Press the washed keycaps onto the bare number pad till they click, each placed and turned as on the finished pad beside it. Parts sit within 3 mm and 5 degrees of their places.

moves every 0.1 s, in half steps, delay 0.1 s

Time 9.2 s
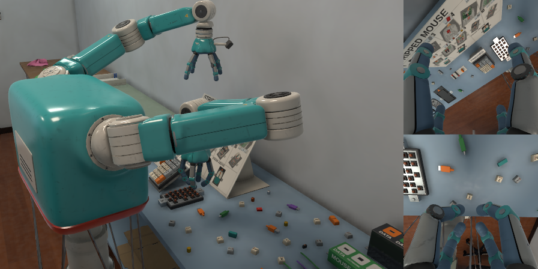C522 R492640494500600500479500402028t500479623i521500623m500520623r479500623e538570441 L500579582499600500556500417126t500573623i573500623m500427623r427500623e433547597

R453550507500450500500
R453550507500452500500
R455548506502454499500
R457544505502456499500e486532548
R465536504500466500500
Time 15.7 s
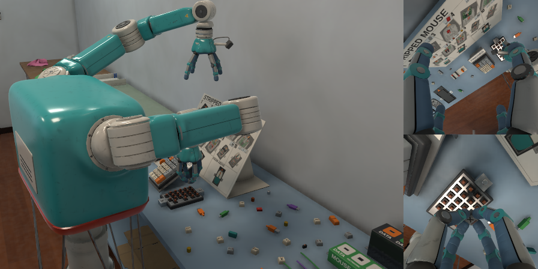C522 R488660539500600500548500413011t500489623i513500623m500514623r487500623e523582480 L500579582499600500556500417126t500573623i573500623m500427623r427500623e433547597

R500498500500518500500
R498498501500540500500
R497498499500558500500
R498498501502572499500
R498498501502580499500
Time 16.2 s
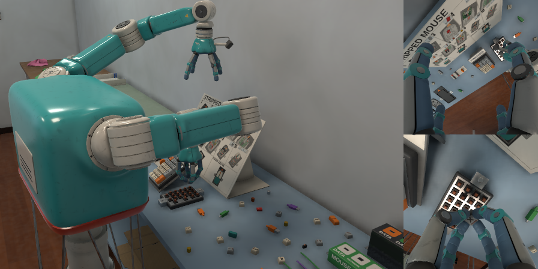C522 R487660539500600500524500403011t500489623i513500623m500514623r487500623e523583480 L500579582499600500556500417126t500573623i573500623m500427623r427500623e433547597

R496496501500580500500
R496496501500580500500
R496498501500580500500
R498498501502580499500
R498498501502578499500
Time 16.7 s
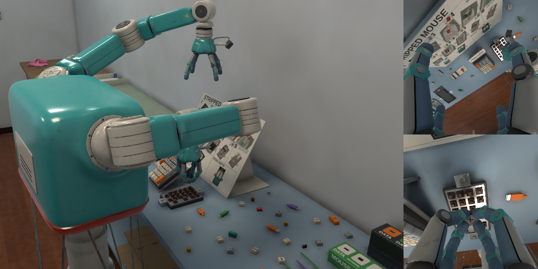C522 R487660539500600500450500414011t500489623i513500623m500514623r487500623e523583481 L500579582499600500556500417126t500573623i573500623m500427623r427500623e433547597

R498498501500566500500
R498498501500548500500
R497496499500526500500
hold
hold
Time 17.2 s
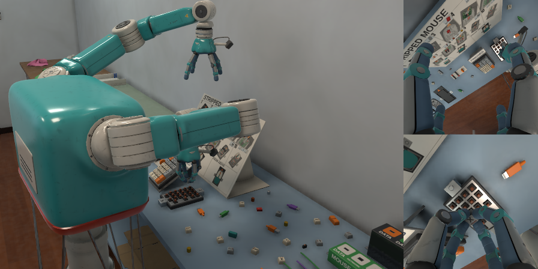C522 R487660540500600500413500451011t500489623i513500623m500514623r487500623e523584481 L500579582499600500556500417126t500573623i573500623m500427623r427500623e433547597

hold
R502516499
R506534498500502500500
R505538496
R501532497
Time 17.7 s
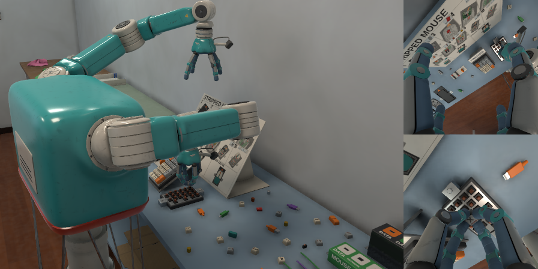C522 R488664539500600500413500451011t500489623i513500623m500514623r487500623e523586481 L500579582499600500556500417126t500573623i573500623m500427623r427500623e433547597

R499526498
R500518500
R500508500
hold
R497498499i491500496r508500497
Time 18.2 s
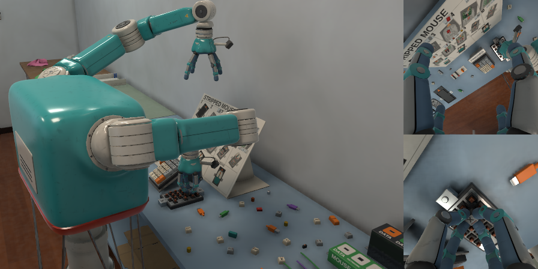C522 R488671539500600500413500452011t500489623i513500623m500514623r487500623e522591481 L500579582499600500556500417126t500573623i573500623m500427623r427500623e433547597

hold
hold
hold
Rt500504498i495500498m500494497r504500498
Rt500501500i499500500m500499500r500500499
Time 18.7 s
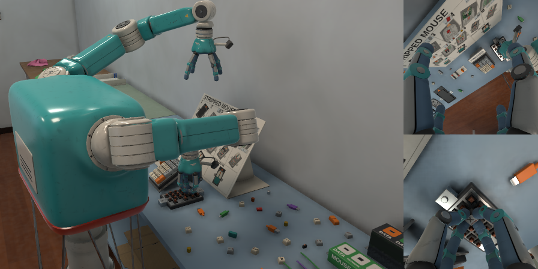C522 R488671539500600500412500452011t500489623i513500623m500514623r487500623e522591481 L500579582499600500556500417126t500573623i573500623m500427623r427500623e433547597

Rt500499500i501500500m500502500r498500500
Rt500497500i503500500m500503500r497500500
Rt500496499i504500499m500504499r496500500
Rt500492500i507500500m500507500r493500500
Rt500491500i505500500m500506500r494500500
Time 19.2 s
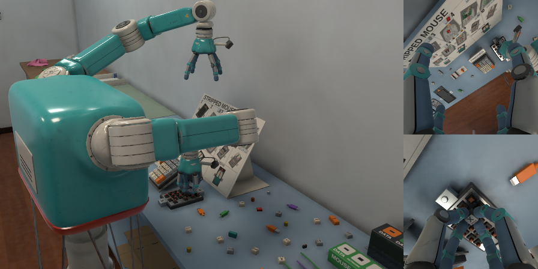C522 R488671539500600500412500452016t500486623i516500623m500516623r485500623e522591481 L500579582499600500556500417126t500573623i573500623m500427623r427500623e433547597

Rt500492500i503500500m500504500
Rt500494500r496500500
Rt500499500i501500500
R499498498t500502500
Rt500503500i502500501m500501501r498500501
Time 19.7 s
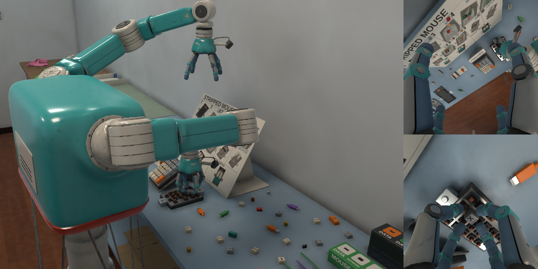C522 R488671539500600500412500452030t500477623i520500623m500520623r479500623e522591481 L500579582499600500556500417126t500573623i573500623m500427623r427500623e433547597

Ri501500500r500500501
Rm500501501r501500500
Rr502500500
R499492498t500505500i496500500m500496500r505500500
R497478499r503500500
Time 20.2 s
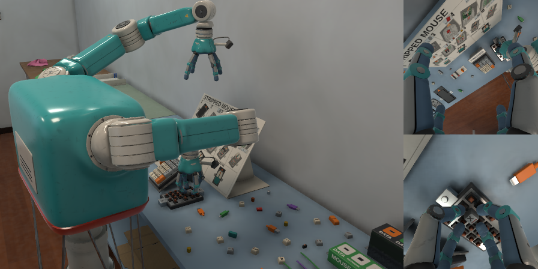C522 R488671539500600500412500452027t500480623i520500623m500520623r478500623e522591481 L500579582499600500556500417126t500573623i573500623m500427623r427500623e433547597

R497474499t500505500i496500500m500495500r499500500
R497484499t500505500i495500500m500495500r498500500
R497492499t500505500i495500500m500495500
Rt500505500i495500500m500495500
Rt500504500i495500500m500495500
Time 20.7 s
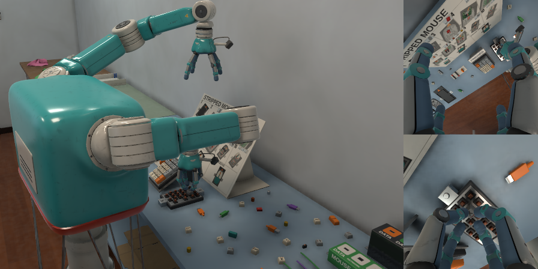C522 R488667539500600500412500452014t500487623i515500623m500515623r479500623e522588481 L500579582499600500556500417126t500573623i573500623m500427623r427500623e433547597

Rt500501499i498500499m500498499r503500499
R500502500t500509495i486500492m500485492r517500493
R500506500t500501500i498500500m500498500r504500500
R497512499r503500501e498502501
R497518499r499500503
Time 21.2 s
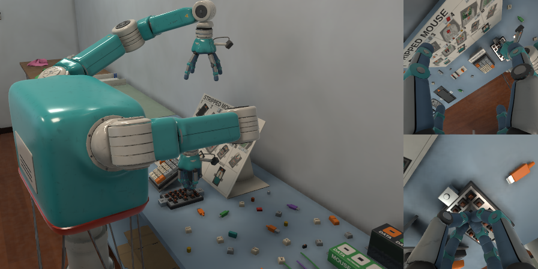C522 R488668539500600500412500452000t500493621i508500621m500507621r488500620e522589481 L500579582499600500556500417126t500573623i573500623m500427623r427500623e433547597

R497520499r503500501
R499526498r505500500
R502528499t500502499i496500498m500498499r504500498
Rt500509495i485500492m500488494r513500492
Rt500514491i478500486m500481488r519500486
